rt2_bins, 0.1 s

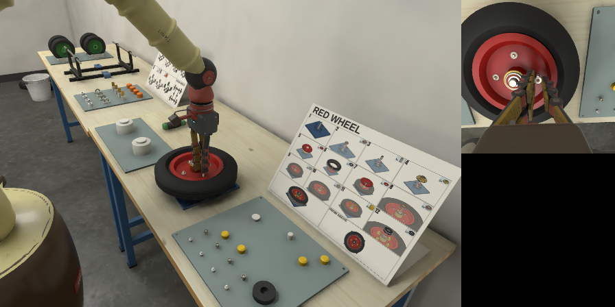R 545 221 87, 0 -1 -100, 39 -92 1, 12. Base. Camera 461 -579 612, 18 84 -52, 98 -19 3

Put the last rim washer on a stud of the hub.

0 128 128 127 128 128 128 236 128 128 128
